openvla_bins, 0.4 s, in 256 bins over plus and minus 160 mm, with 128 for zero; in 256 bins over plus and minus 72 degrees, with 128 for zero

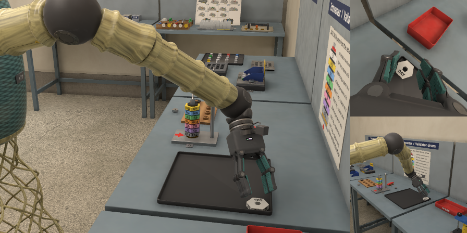R 203 175 1019, 19 92 -34, -96 10 -25, 54. Base. Camera 591, -1 -93 -36

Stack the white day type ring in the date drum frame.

129 142 131 128 127 128 123 128 128 128
